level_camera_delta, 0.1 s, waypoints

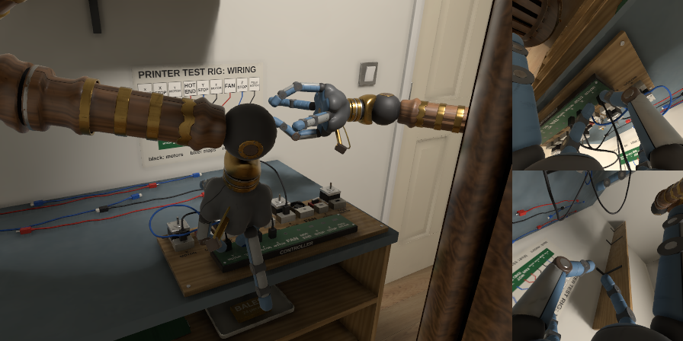R 54 198 888, -99 0 -15, 0 -100 0, 24, tips 0 -21 179, 143 0 160, 0 22 178, -146 0 158. L -46 399 619, -13 91 39, -88 7 -46, 20, tips 0 19 179, 146 0 158, 0 -21 180, -146 0 157. Base. Camera 451, 0 37 93, 100 -1 0

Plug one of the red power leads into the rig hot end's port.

R501500500500500500501t500501500i503500497m500499500r500500500 L520455465461501488498t500501500i500500500m499501500r500500500 B500499500
